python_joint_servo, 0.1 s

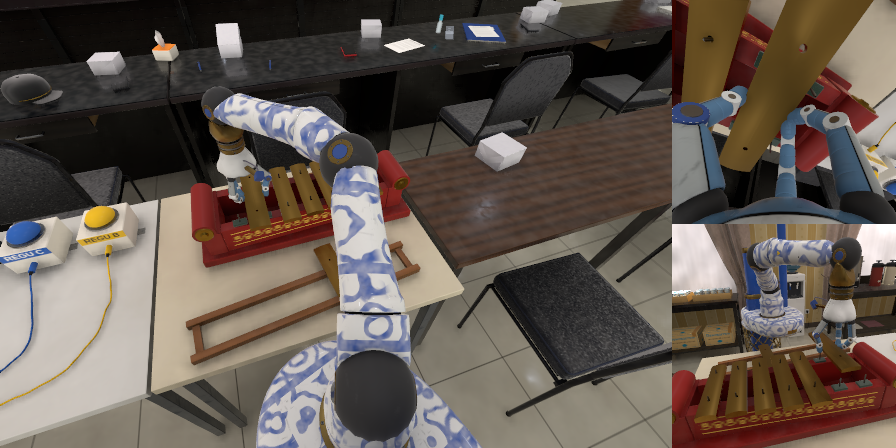R joints -143 -63 -109 65 -56 86 -50, 635 -58 181, -1 2 -100, 31 95 2, 33, tips 0 -52 146, 5 9 142, -5 9 141. Torso joints 492. Base. Camera 5 104 754, 53 -39 -75, -59 -81 0
arm.servo_j([-2.494, -1.093, -1.907, 1.135, -0.975, 1.496, -0.875])
arm.gripper.move(0.033)
arm.move_thumb(0.000, -0.052, 0.146)
arm.move_index(0.005, 0.009, 0.142)
arm.move_middle(-0.005, 0.009, 0.141)
torso.move(0.492)
base.move(0.000, 0.000, 0.000)

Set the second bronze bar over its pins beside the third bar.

arm.servo_j([-2.560, -1.145, -1.937, 0.970, -1.011, 1.529, -0.958])
arm.gripper.move(0.017)
arm.move_thumb(0.000, -0.013, 0.136)
arm.move_index(-0.018, -0.011, 0.118)
arm.move_middle(0.018, -0.012, 0.118)
